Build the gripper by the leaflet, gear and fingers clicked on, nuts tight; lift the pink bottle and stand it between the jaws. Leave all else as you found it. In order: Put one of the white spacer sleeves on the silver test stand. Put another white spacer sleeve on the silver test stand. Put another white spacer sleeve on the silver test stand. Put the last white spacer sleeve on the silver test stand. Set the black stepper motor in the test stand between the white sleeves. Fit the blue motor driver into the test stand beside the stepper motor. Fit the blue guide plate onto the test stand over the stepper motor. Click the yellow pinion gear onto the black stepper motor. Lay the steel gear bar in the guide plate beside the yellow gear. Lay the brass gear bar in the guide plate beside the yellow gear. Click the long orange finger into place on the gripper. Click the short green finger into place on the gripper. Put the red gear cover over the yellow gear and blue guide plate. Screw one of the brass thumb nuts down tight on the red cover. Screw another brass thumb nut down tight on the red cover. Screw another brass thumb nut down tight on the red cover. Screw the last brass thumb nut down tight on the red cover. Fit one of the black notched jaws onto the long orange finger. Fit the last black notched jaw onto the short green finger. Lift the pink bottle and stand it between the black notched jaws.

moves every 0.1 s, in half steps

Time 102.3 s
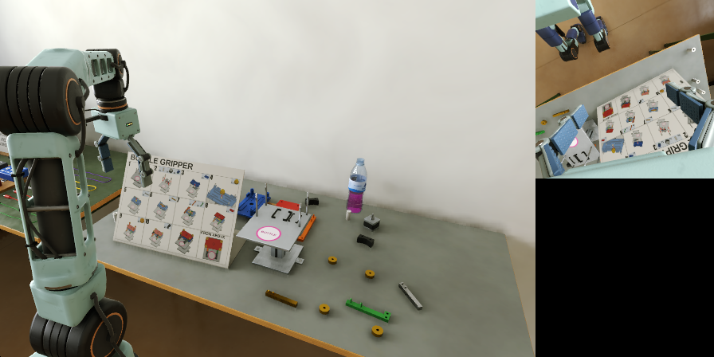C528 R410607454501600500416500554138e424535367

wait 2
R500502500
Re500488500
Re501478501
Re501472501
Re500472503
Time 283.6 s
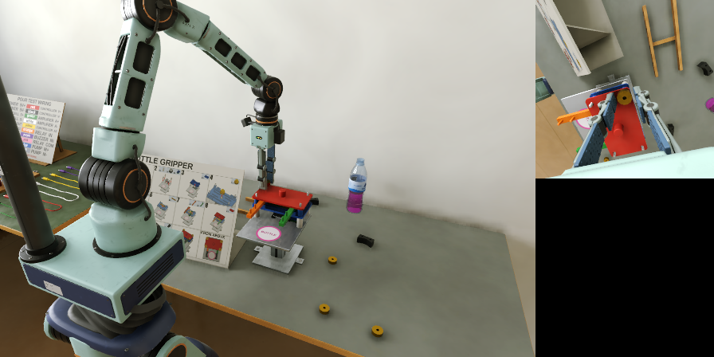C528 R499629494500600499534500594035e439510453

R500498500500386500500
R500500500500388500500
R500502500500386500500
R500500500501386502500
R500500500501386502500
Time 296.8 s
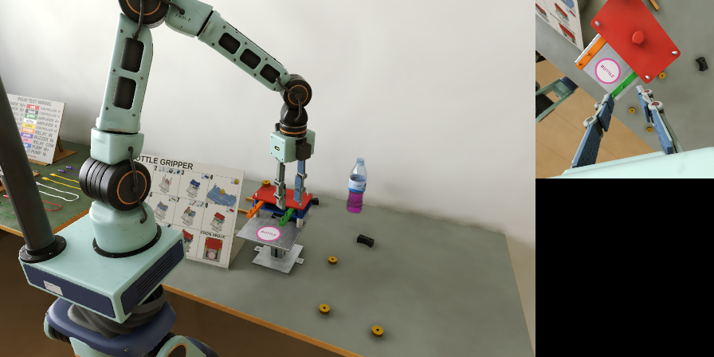C528 R515621453500600501580500560045e440506441

R557536405499448498500
R563540410499448498500
R571544414499448498500
R574548422499448498500
R575552426500446497500
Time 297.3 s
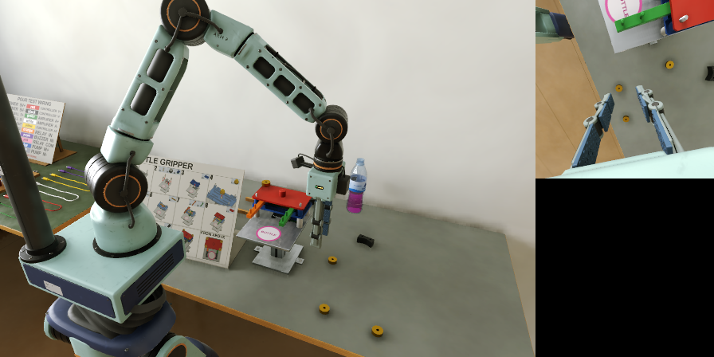C528 R534634427499600500538500592045e461514440

R580556430500448497500
R582558436500450497500
R583560440499452496500
R581564442499454496500
R576570445500456497500
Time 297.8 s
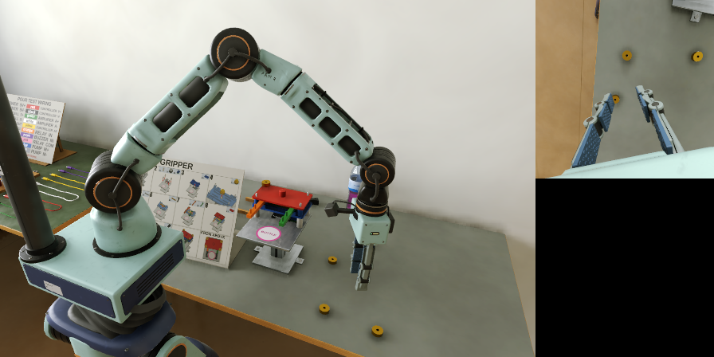C528 R554649411499600500498500600045e484530431

R570576450500460497500
R558584461499466496500
R542584472499472496500
R523570488500482497500
R509550496499492498500
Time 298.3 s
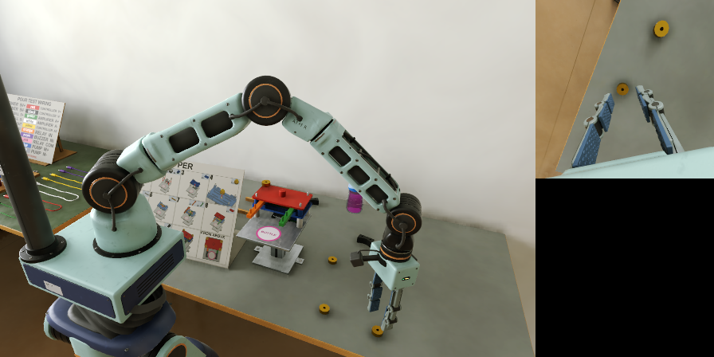C528 R567671402499600501469499595045e499549422

R501526502
hold
hold
hold
hold
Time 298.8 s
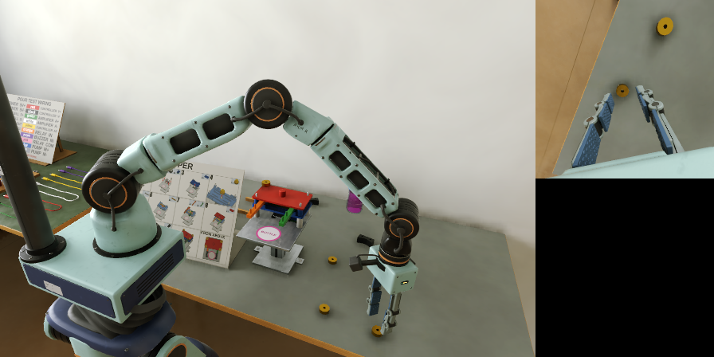C528 R567673402500600500469500595045e500551422

R500516497
R500534493
R498540494
R500530497
R500518500
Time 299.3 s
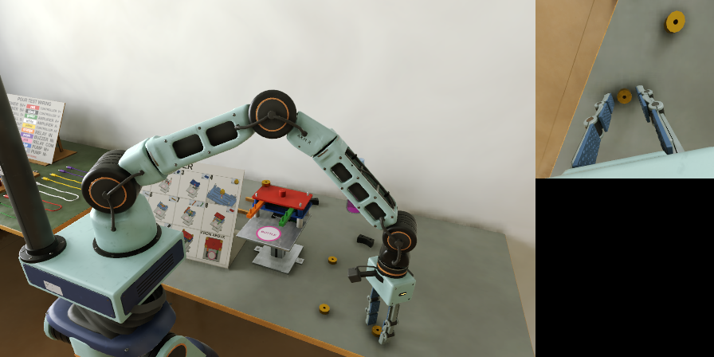C528 R567681401499600500469500595045e502555421

hold
hold
R500500500500500500469
R500500500
hold
